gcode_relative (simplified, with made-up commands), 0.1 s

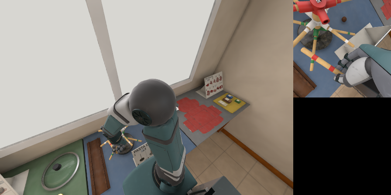R 308 193 296, -17 55 -82, 11 -81 -57, 7, tips 15 36 124, 24 58 125, 6 58 125. Base. Camera 14 133 966, 65 -35 -67, -48 -88 0

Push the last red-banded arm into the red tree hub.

G91 G1 X0.7 Y-7.5 Z6.1 A-0.7 B-0.2 C-6.9 S0.0
